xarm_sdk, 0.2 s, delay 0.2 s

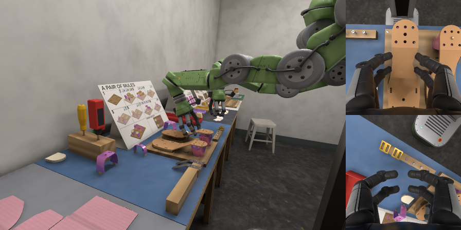R 450 -183 102, 1 0 -100, -50 87 0, 18, tips 19 -17 130, 18 16 131, -18 17 131, -18 -16 131. L 509 20 65, -46 0 -89, 0 100 0, 46, tips 19 31 146, 18 -31 146, -18 -34 147, -18 33 147. Base. Camera 286 757 347, 39 -88 -26, -91 -42 4
right.set_servo_cartesian([450.0, -182.7, 101.9, -180.0, 0.4, -150.0])
right.set_gripper_position(120)
right.move_thumb(18.8, -17.3, 130.4)
right.move_index(18.4, 16.5, 130.6)
right.move_middle(-18.4, 17.1, 130.5)
right.move_ring(-18.4, -16.4, 130.7)
left.set_servo_cartesian([509.5, 19.5, 65.5, -180.0, -27.2, 179.9])
left.set_gripper_position(308)
left.move_thumb(18.6, 31.0, 146.5)
left.move_index(18.4, -30.7, 146.2)
left.move_middle(-18.4, -34.2, 146.6)
left.move_ring(-18.4, 33.0, 146.7)
base.move(0.0, 0.0, 0.0)

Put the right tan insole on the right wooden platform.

right.set_servo_cartesian([450.0, -182.6, 102.0, -180.0, 0.3, -150.0])
right.set_gripper_position(123)
right.move_thumb(18.8, -17.2, 130.4)
right.move_index(18.4, 16.8, 130.7)
right.move_middle(-18.4, 17.4, 130.7)
right.move_ring(-18.4, -16.7, 130.9)
left.set_servo_cartesian([509.8, 14.6, 58.0, -180.0, -26.7, 179.9])
left.set_gripper_position(208)
left.move_thumb(18.7, 25.7, 145.6)
left.move_index(18.4, -23.6, 144.7)
left.move_middle(-18.4, -24.9, 144.9)
left.move_ring(-18.4, 23.6, 144.9)
base.move(0.1, 0.1, 0.0)
